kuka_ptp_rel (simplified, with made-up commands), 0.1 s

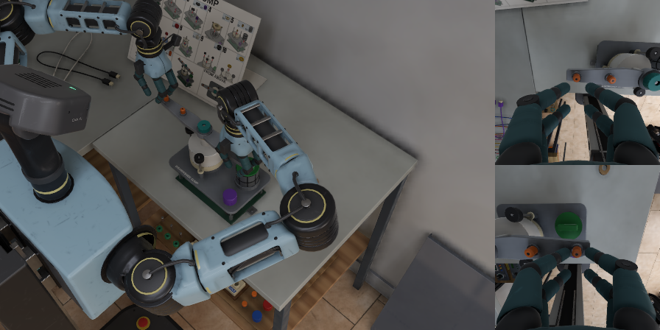R joints 105 33 -98 106 -79 86 -17, 436 -76 218, 2 1 -100, -1 -100 -1, 20, tips 18 -18 131, 19 18 131, -19 18 131, -19 -18 131. L joints 116 53 -104 110 -73 91 -34, 441 207 257, 0 0 -100, 2 -100 0, 20, tips 19 19 131, 19 -18 131, -19 -18 131, -19 18 131. Torso joints 750. Base. Camera -98 -599 1230, 43 40 -81, 68 -73 0

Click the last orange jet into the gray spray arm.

R: PTP_REL {A1 -0.02, A2 -0.55, A3 0.20, A4 -1.19, A5 1.06, A6 0.93, A7 -0.64}
R: GRIP(13.4)
R: SET_thumb({thumb_x 0.0, thumb_y 5.3, thumb_z 0.1})
R: SET_index({index_x 0.0, index_y -5.2, index_z 0.5})
R: SET_middle({middle_x 0.0, middle_y -5.2, middle_z -0.3})
R: SET_ring({ring_x 0.0, ring_y 4.5, ring_z 0.0})
L: GRIP(20.6)
